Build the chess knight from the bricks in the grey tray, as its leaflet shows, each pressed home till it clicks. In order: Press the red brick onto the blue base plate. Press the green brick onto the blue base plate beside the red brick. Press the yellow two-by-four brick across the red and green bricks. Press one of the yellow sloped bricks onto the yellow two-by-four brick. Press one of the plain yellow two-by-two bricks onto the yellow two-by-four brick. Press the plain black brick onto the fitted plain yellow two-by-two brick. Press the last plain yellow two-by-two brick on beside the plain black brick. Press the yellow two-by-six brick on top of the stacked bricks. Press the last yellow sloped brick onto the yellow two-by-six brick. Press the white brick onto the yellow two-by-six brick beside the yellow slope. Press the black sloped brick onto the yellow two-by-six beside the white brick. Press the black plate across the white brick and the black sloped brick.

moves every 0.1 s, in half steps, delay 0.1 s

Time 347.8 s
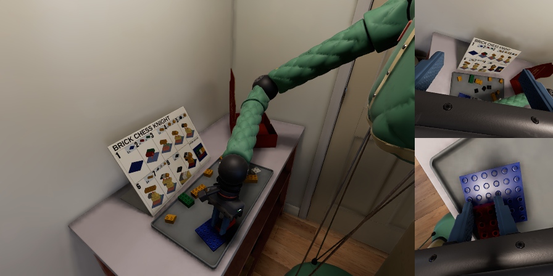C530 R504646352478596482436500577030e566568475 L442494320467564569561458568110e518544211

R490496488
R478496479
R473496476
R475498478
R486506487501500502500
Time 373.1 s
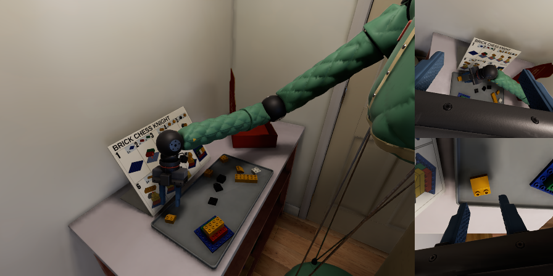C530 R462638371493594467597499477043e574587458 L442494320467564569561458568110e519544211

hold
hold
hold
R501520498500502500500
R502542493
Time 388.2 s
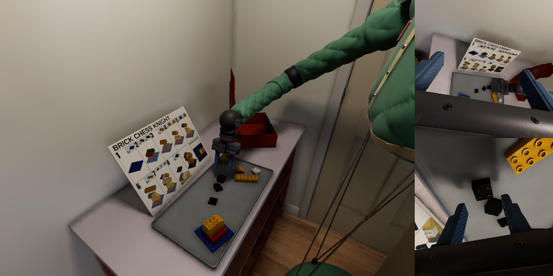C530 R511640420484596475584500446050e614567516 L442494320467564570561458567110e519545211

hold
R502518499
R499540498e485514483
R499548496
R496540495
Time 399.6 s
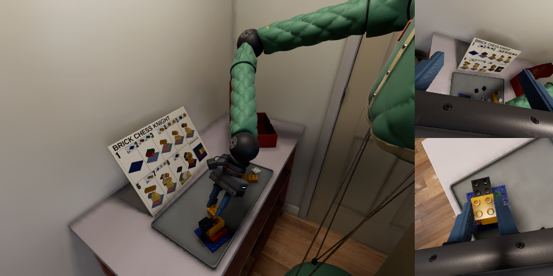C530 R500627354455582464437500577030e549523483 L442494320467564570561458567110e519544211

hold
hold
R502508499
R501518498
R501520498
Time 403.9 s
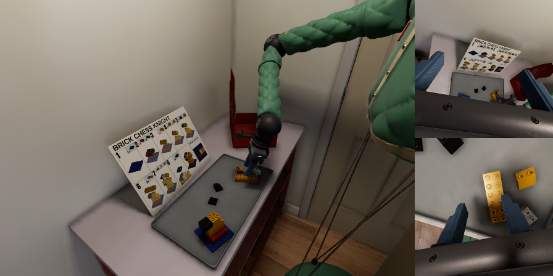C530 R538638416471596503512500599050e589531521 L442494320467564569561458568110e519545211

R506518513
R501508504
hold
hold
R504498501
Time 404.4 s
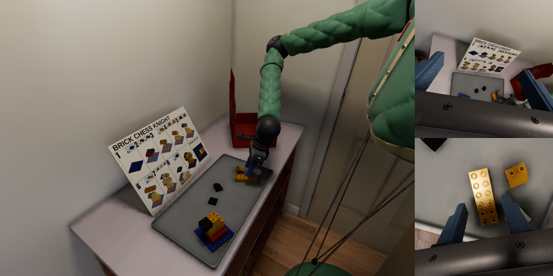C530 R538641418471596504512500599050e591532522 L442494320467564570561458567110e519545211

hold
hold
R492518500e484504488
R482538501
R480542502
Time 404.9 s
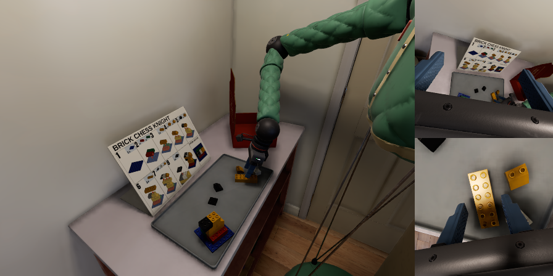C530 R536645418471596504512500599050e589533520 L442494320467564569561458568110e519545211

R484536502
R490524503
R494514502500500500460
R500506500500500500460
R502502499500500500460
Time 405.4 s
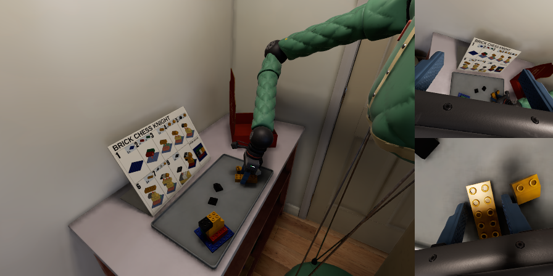C530 R533652418471596504512500599039e588537518 L442494320467564569561458568110e519545211

R502500501500500500461
hold
hold
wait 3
R500472492
R493442481501498502500
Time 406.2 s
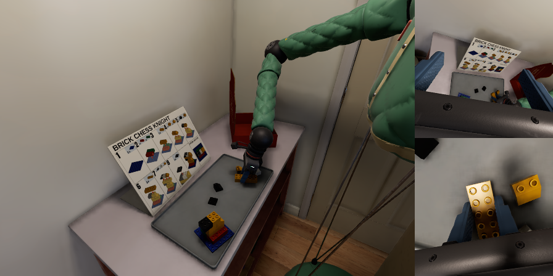C530 R533652418471596504512500599030e588536518 L442494320467564569561458568110e519545211

R476428451500488500500
R460428422500478500500
R450436402500468500500
R443448393500458500500
R442458389500452500500
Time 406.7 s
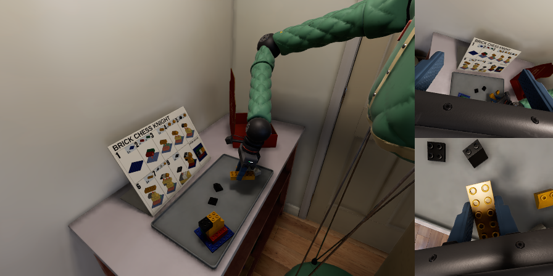C530 R523635400471596498493500600030e569525507 L442494320467564569561458568110e519545211

R445464391500452500500e407454414
R445468391498452501500e412454408
R443472387498450501500e416458401
R445480391500456500500e426470398
R446486395500462500500
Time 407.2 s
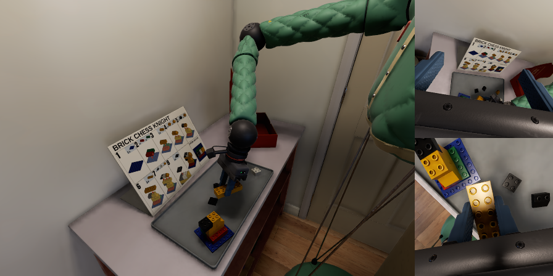C530 R507627370475596486450500587030e547514483 L442494320467564569561458568110e518544211

R457494412500476500500
R467498434498488501500
R482504464498494501500
R491506482
hold
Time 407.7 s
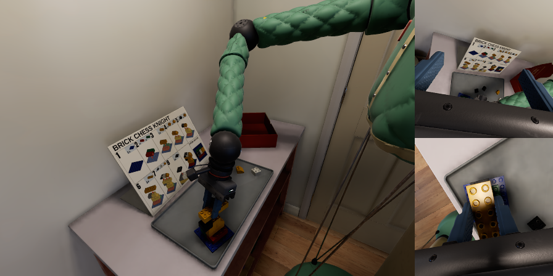C530 R497627351478596482436500577030e539514469 L442494320467564569561458567110e518544211

R504498499
hold
R504498499
hold
hold
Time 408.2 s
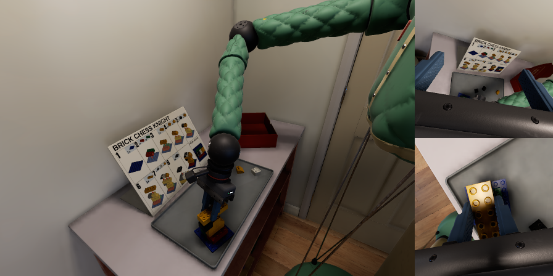C530 R497627351478596481437500577030e539514468 L442494320467564569561458568110e519544211

R505506503
R505512505
R505512505
R503506503
R502504501
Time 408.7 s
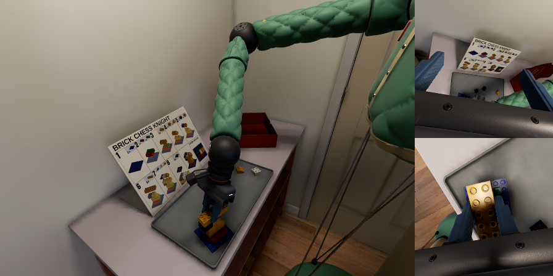C530 R497630351478596481437500577030e540516468 L442494320467564569561458568110e518544211

R502504499
hold
hold
hold
R502508499
R502514499
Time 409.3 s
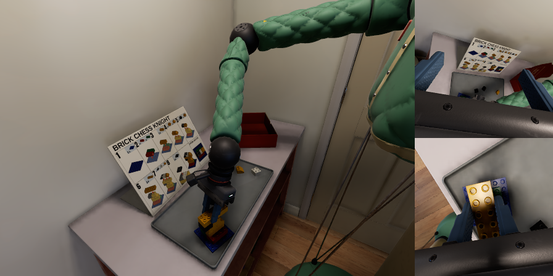C530 R497630352478596482437500577030e539516468 L442494320467564569561458567110e519544211

R502520499
R502524499
hold
hold
R502510499
R502502501500500500510
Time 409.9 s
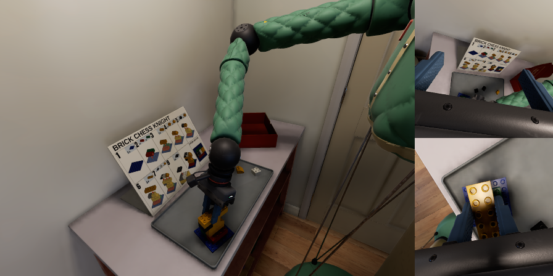C530 R497631352477596482437500577030e539517468 L442494320467564569561458567110e519544211

R504500501
hold
hold
R504490501
R504472501
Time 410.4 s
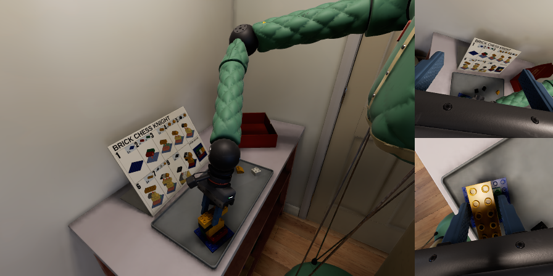C530 R497632351478596482436500577040e539517468 L441494320467564569561458568110e518544211

R506456507
R520458534500502500500
R537470565500506500509
R550480590500512500500
R561486606500518500500
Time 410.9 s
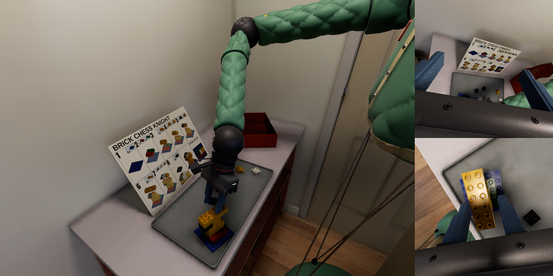C530 R502623361477596483439500579040e545510481 L442494320467564570561458567110e518544211

R562494609500522500500
R560498610500526500500
R560502610500530500500
R560506610500530500500
R559510608500530500500
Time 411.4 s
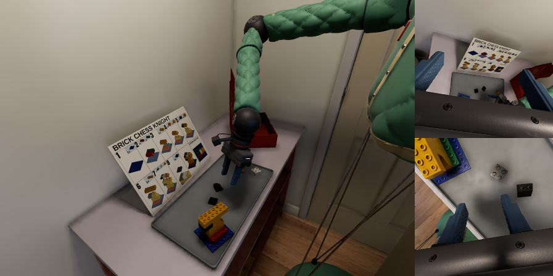C530 R517622390473596488459500591049e565511507 L442494320467564570561458567110e519545211

R560514610502530499500
R558520611502530499500
R555526609500528500500
R552536604500524500500e586514557
R550546596500518500500e579516544
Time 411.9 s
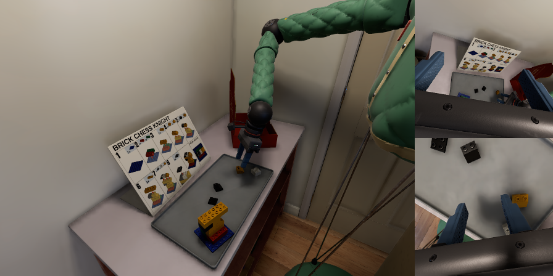C530 R532628420471596496485500599049e591516527 L442494320467564570561458567110e519545211

R531548568500512500500e562532528
R519548545e557554517
R508538521e533548505
R503524510e512528499
Re496512495
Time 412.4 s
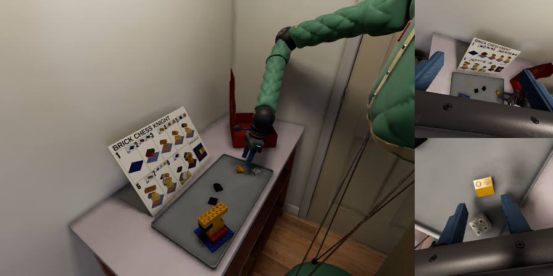C530 R538640433471596498492500600049e604525531 L442494320467564569561458568110e519545211

R502502499
hold
hold
R494518502
R484536500
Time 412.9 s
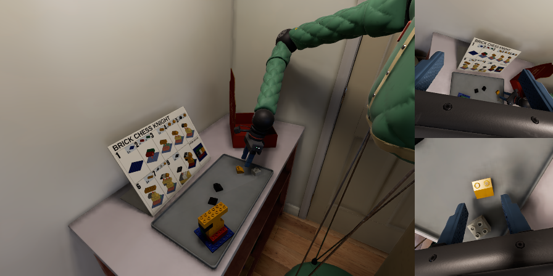C530 R538641433471596498492500600049e604527531 L442494320467564569561458567110e519545211

R479544500
R481538499
R489524499
R496514499501502502460
R500506500501502502460
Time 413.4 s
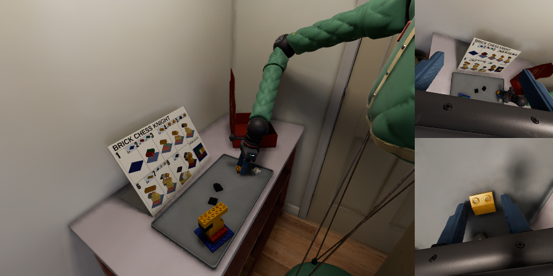C530 R533651433471596498492500600049e601532528 L441494320467564569561458568110e519545211

R502502501500500500460
R502498501500498500469
hold
R502498499
hold
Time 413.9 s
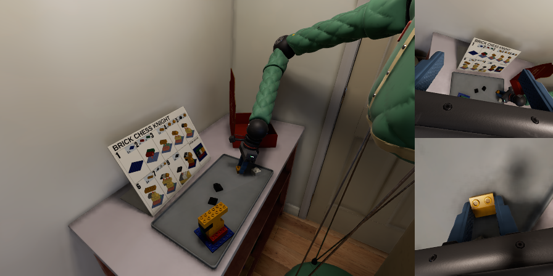C530 R532652433471596498492500600030e601532528 L442494320467564569561458568110e519545211

hold
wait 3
R501474496
R496446487
R487428460500496500500e457460489
R479424431500490500500
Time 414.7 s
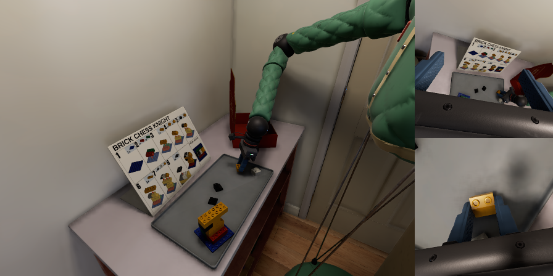C530 R532645431471596498492500600030e598528527 L442494320467564569561458568110e519545211

R471430411500480500500
R467442403500472500500
R467450395500468500500
R467458397500468500500
R466464393500468500500
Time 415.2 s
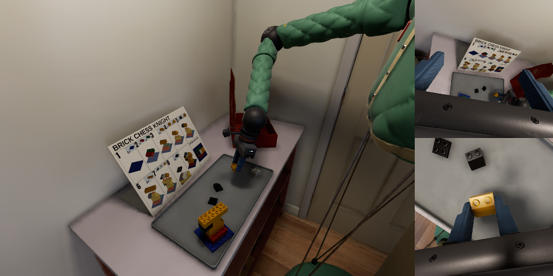C530 R523629406472596492470499595030e575520514 L441494320467564569561458568110e519545211

R465466391498468501500e407470418
R465472389498468501500e412474417
R466476393500468500500e420480414
R467482397500472500500
R469486403498480501500
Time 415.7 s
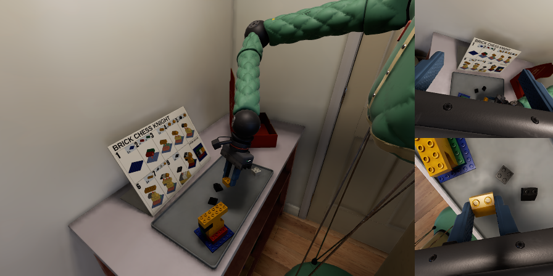C530 R513622377476596484443500582030e553514492 L442494320467564569561458568110e519545211

R475492418498488501500
R483498440500494500500
R490504465
R497506482
R500504494
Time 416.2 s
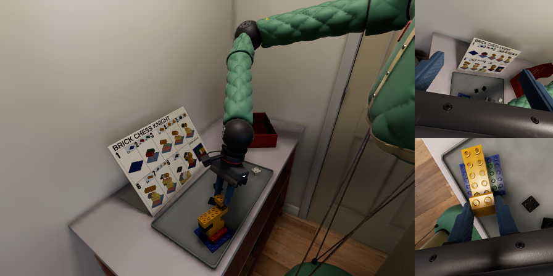C530 R507622360478596482437500578030e546515480 L442494320467564569561458567110e518544211

hold
hold
hold
R502504501501498502500
R502512501
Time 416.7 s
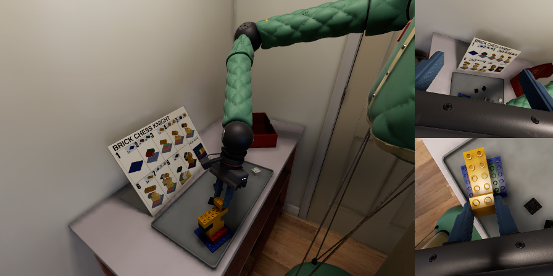C530 R506623359478596482437500577030e545516480 L442494320467564569561458568110e518544211

R502512501
R502508501
R503504503
R502502501
R502502501
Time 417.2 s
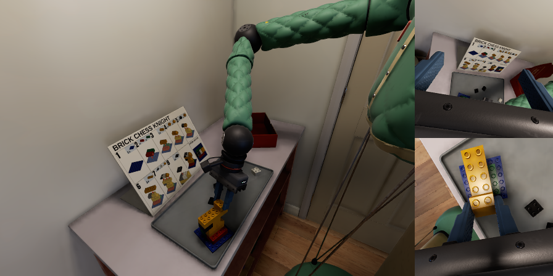C530 R506626359477596481436500577030e546518480 L442494320467564569561458568110e518544211

hold
hold
R502506501
R502510501
R502510501
hold
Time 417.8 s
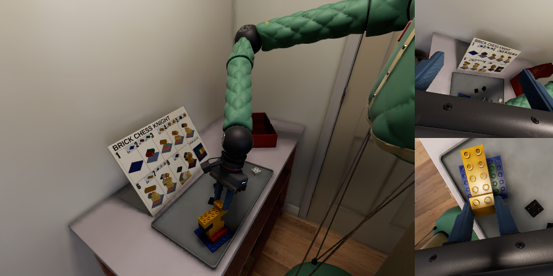C530 R506626359477596481436500577030e546518480 L442494320467564569561458567110e518544211

hold
R502502501
R502500501500500500510
R502498501
hold
hold
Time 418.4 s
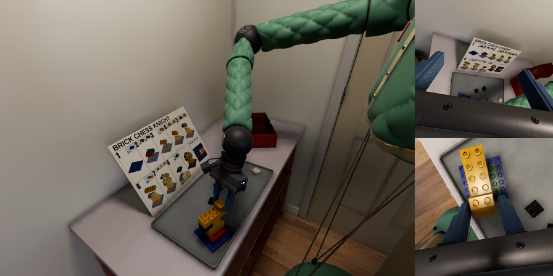C530 R506627359477596481436500577040e546518480 L442494320467564569561458568110e518544211

R505494503
R510476507
R519460522
R540458553500502500500
R561470585500504500509
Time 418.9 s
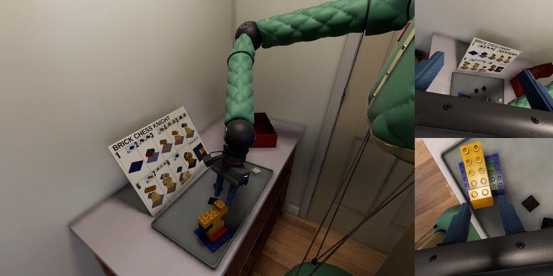C530 R510620365477596482437500577040e549513486 L442494320467564570561458567110e518544211

R574484602500506500500
R577494605500510500500
R577502605499512498500
R577510603499512498500
R575516604500512500500
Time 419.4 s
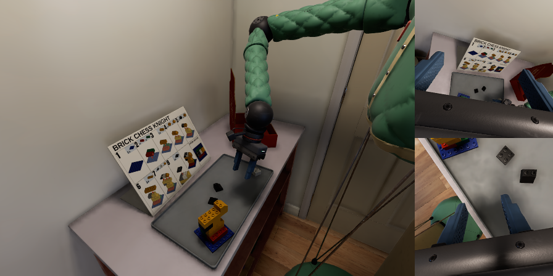C530 R530619393476595483444500583049e571511512 L442494320467564569561458567110e519545211

R574520602502512499500
R575526606502512499500
R572532602500512500500e601504563
R569544599500512500500
R563552590500510500500
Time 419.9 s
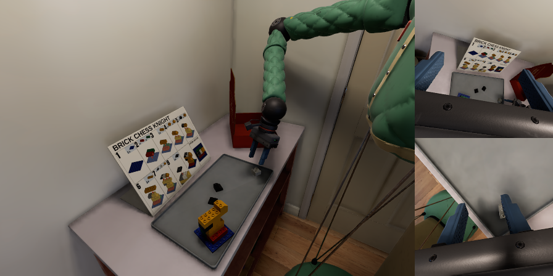C530 R549628420474596486453500588049e600514531 L442494320467564570561458567110e519545211

R545558566e590546533
R527554544502502499500e583568521
R514542521e552560506
R505526509e525538499
R501510502
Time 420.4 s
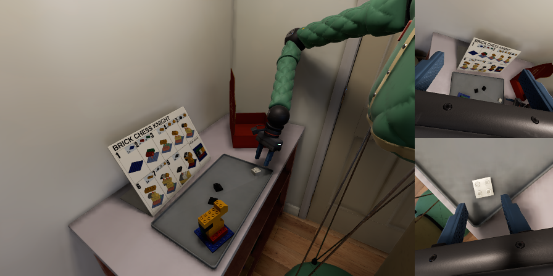C530 R555641431474596487456500590049e619527537 L442494320467564569561458568110e519545211

R502502499
hold
hold
R495518495
R485536492
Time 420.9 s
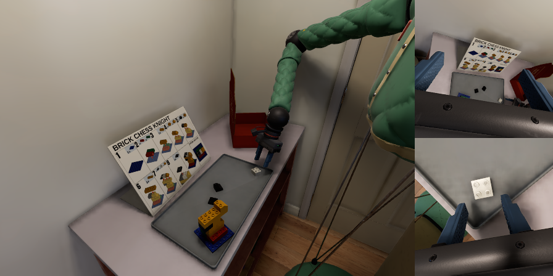C530 R555643431474596487456500590049e618529536 L442494320467564569561458567110e519545211

R481542491
R483538492
R490526493
R495514495500502500460
R499506498500502500460
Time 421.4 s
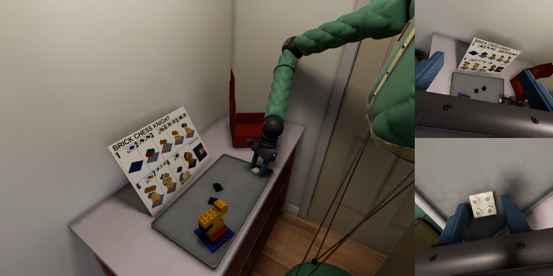C530 R550651429474596488456500590049e614535532 L442494320467564569561458568110e519545211

R502502501501500502460
R502500501499500502468
R502500501498500501500
hold
hold
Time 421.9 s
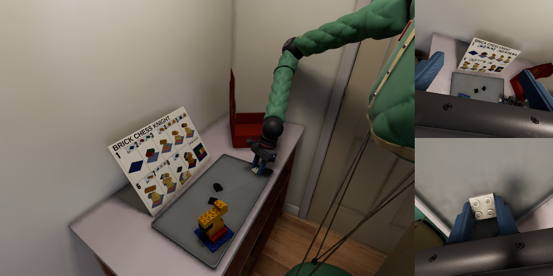C530 R550652429474596487456500590030e614535532 L442494320467564569561458568110e519545211

hold
hold
R501474496
R494446487
R480428466500498500500
R463422442502496499500
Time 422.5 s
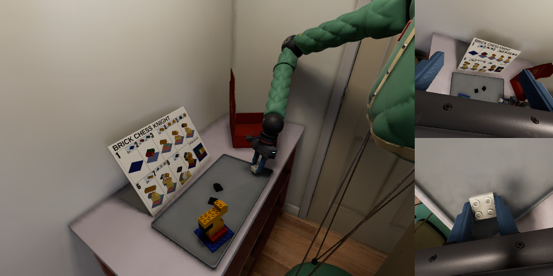C530 R548643425474596487456500590030e611531533 L442494320467564569561458568110e519545211

R449430423500494500500
R445440414500492500500e395478452
R442450412500490500500
R442456410500488500500
R441460407498488501500
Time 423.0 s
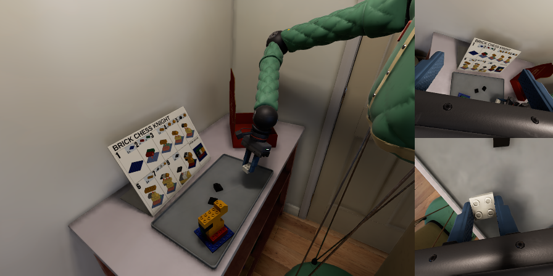C530 R533628403475596486449500586030e585526520 L441494320467564569561458568110e519545211

R440462405499488502500
R439468407501490502500
R441472407500490500500
R438474403498488501500
R438478403499488502500
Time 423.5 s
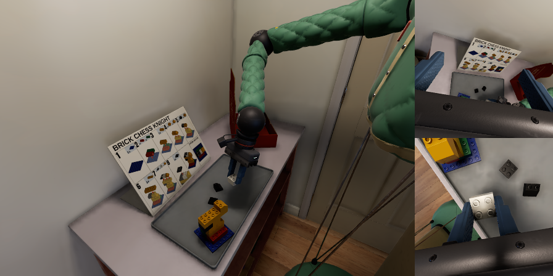C530 R515620377477596483440500580030e562524500 L442494320467564569561458568110e519545211

R439482407501492502500
R444486412500494500500
R455492429
R467498449
R481502470
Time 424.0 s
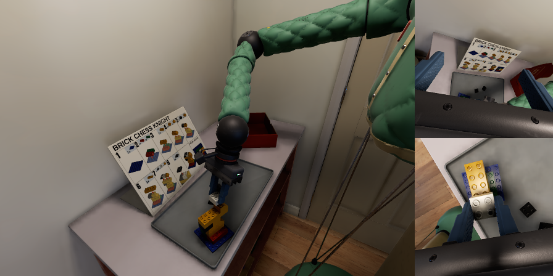C530 R501618356478596482436500577030e548524481 L442494320467564569561458567110e518544211

R492504486
hold
R502500499
hold
hold
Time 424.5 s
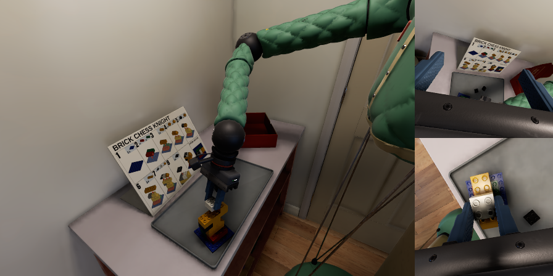C530 R500619354477596481436500577030e547525478 L442494320467564569561458568110e518544211

R504508501
R506516500
R506518500
R505516503
R505512503
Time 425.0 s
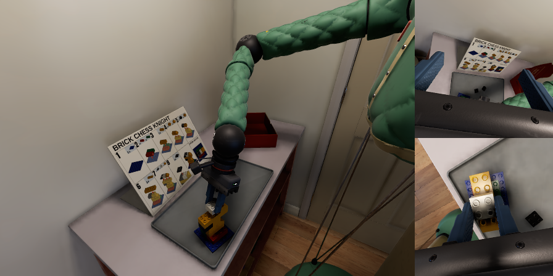C530 R500623354477596481436500577030e547528478 L442494320467564569561458568110e518544211

R505508503
R504506501
R502504501
R502504501
R502504501
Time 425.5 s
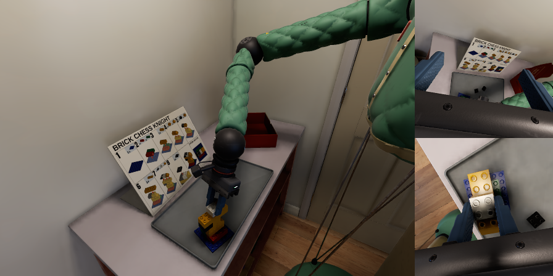C530 R500625354477596481436500577030e547529478 L442494320467564569561458567110e518544211

hold
hold
R502498501
R502494501
hold
hold
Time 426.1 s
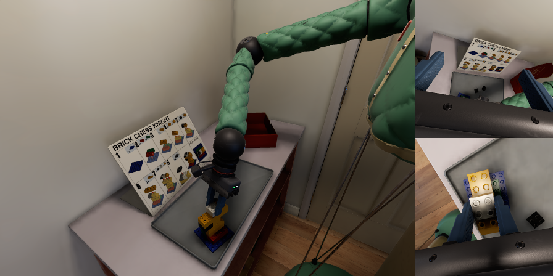C530 R500625354477596481436500577030e547529478 L442494320467564569561458568110e518544211

R504498501
R505500503
hold
hold
R502498499
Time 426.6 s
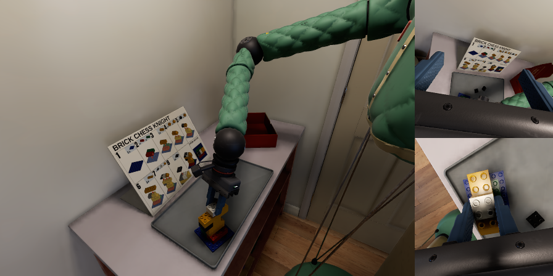C530 R500625354477596481436500577030e548529478 L442494320467564569561458568110e518544211

hold
R502498499
R504498499
hold
R504500501
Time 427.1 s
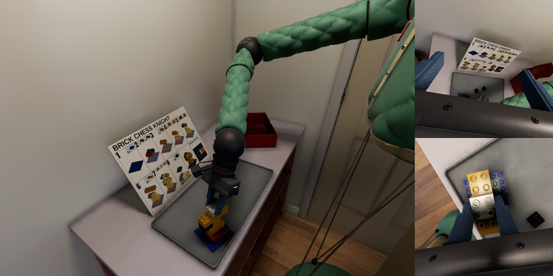C530 R500625354477596481436500577030e547529478 L442494320467564569561458567110e518544211

hold
R502502501
hold
hold
R502508501
R502514501
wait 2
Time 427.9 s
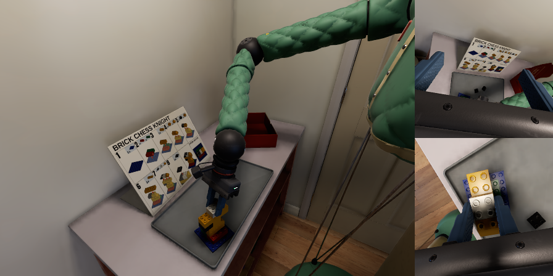C530 R500626354477596482436500577030e548529477 L442494320467564569561458567110e518544211

R502504499
R502500499500500500510
hold
hold
R504498501
R504492501
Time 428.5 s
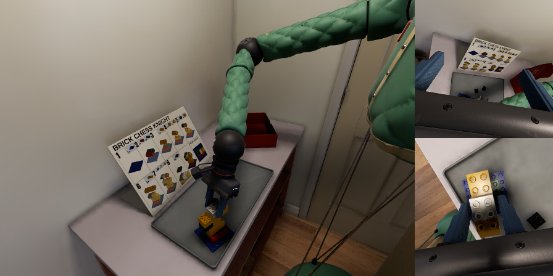C530 R500627354477596482436500577040e547530477 L441494320467564569561458568110e518544211

R504474501
R504458505
R506456529
R510464557501504498509
R515478589506510492500
